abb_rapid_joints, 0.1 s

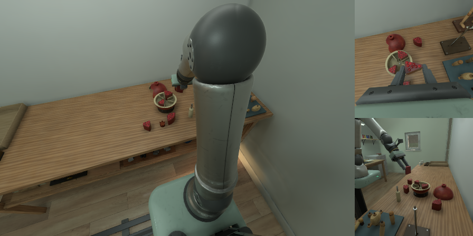R joints -8 13 -19 121 23 10 -21, 573 -91 250, 60 -11 -79, -17 -99 0, 45. Torso joints 483. Camera 3 126 736, 57 -20 -79, -33 -94 0
MoveAbsJ [-8.0,12.8,-19.5,121.1,23.2,10.1,-21.4], vmax, fine, tool0;
g_MoveTo 44.5;
Set_torso [482.7];

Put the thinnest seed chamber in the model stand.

MoveAbsJ [-23.9,16.2,-33.3,117.9,7.7,11.6,4.7], vmax, fine, tool0;
g_MoveTo 34.5;
